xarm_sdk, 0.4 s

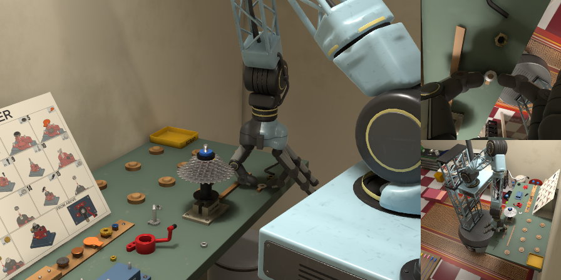R 497 -254 11, 0 0 -100, -90 -44 0, 22, tips 0 -24 158, 30 122 159, 0 21 160, -30 123 158. Camera -206 791 618, 60 -72 -36, -77 -64 0
arm.set_servo_cartesian([497.5, -253.9, 11.1, -180.0, 0.0, -64.0])
arm.set_gripper_position(121)
arm.move_thumb(0.0, -23.6, 157.5)
arm.move_index(30.3, 122.3, 159.2)
arm.move_middle(0.0, 21.3, 160.1)
arm.move_ring(-30.3, 123.4, 158.2)

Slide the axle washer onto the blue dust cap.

arm.set_servo_cartesian([497.4, -253.7, 9.1, -179.9, 0.0, -64.0])
arm.set_gripper_position(58)
arm.move_thumb(0.0, -18.6, 157.5)
arm.move_index(30.3, 124.8, 156.7)
arm.move_middle(0.0, 14.6, 160.2)
arm.move_ring(-30.3, 124.4, 157.2)
